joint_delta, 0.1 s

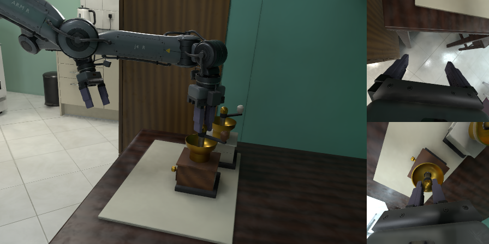R joints 54 -6 -7 38 51 -93 20, 668 -216 948, 0 0 -100, 89 46 0, 24. L joints -15 35 -16 129 -61 -53 -106, 315 149 885, 34 -33 -88, -45 -88 15, 94. Torso joints 507. Camera 508 -1046 1281, 11 93 -36, 99 -9 8

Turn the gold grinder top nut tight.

R540480537428579544683476 L500500500500500500500500
